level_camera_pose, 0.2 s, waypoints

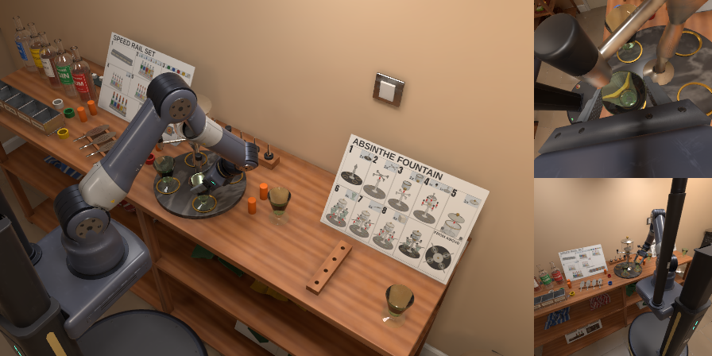R -210 1172 1157, -66 71 24, 35 1 94, 72. Base. Camera 1290, 0 71 71, 100 0 0
R448793539434571524535501594072 B500500500

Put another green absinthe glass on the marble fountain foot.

R448793539434571524535501594096
